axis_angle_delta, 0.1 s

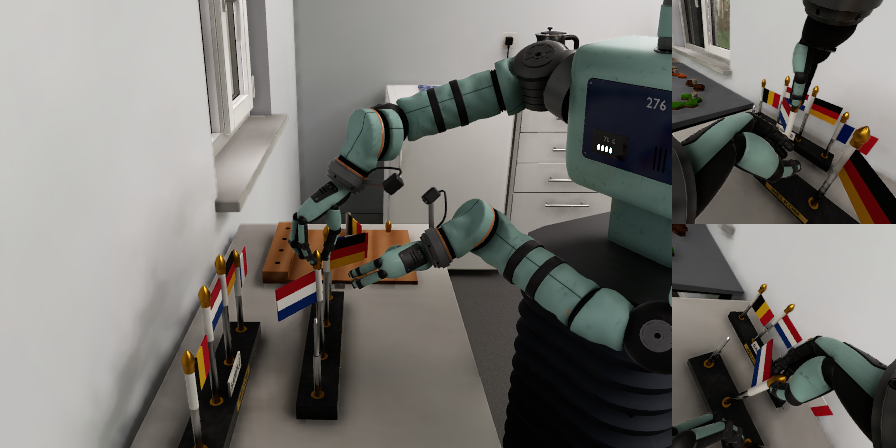R 547 -146 203, -1 0 -100, 99 -10 -1, 8, tips 12 29 104, 21 49 105, 5 51 105. L 472 -153 153, 42 -74 -53, -87 -50 0, 13, tips 13 -27 104, 18 -52 105, 4 -52 105. Base. Camera 841 601 589, -37 -85 -38, -92 40 -1

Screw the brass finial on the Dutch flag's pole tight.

right position: 0.1 0.0 -0.3; rotation: -0.02 -0.01 -1.00 27.3; gripper: 0.0; thumb: 0.3 1.3 -0.5; index: -0.2 -0.6 -0.2; middle: 0.0 -0.8 -0.3
left position: 0.0 0.0 0.0; gripper: 1.4; thumb: 0.0 0.0 0.0; middle: 0.0 0.0 0.0
base: 0.0 0.0 0.0
